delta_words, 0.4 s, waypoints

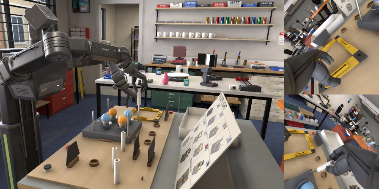R -8 259 1049, 2 100 -2, 96 -1 28, 10, tips 12 27 104, 20 49 105, 5 51 105, -8 36 47, -18 35 43. L -51 419 1270, 0 100 0, -97 0 26, 50, tips 12 -8 104, 20 -70 105, 5 -70 105, -8 -34 56, -18 -32 50. Base. Camera 476, 1 26 97, 100 -3 0

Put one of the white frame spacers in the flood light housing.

R down 7 close 10t500509497i499497499m500495498r500500500l500499501 L right 0 close 1t500500500i500500500m500500500r500500499l500500500 B500500500
